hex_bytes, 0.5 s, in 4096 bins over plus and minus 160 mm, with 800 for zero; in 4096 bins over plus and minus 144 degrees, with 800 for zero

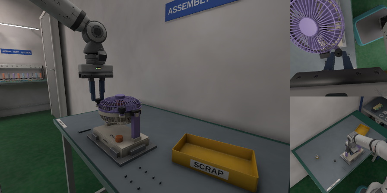R -177 107 524, 0 100 0, -80 -1 -60, 20. Base. Camera 275, 0 19 98, 100 -1 0

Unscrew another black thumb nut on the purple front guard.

8198348018018044F2E7D800800800
